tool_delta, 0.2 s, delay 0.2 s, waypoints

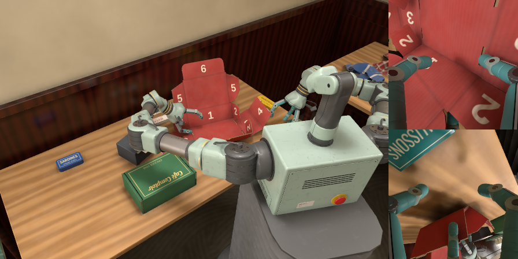R 404 947 1118, -44 88 -16, -57 -41 -71, 85, tips 0 -51 146, 44 25 147, -44 25 147. L -3 968 1135, 71 66 25, -32 61 -72, 73, tips 0 51 147, 39 -23 147, -32 -20 146. Base. Camera 1796, 0 67 74, 100 0 0

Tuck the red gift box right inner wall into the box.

R499498502500500500501t500500500i500500500m500500500 L498500502500500500511t500520499i499500500m501502501 B500500500
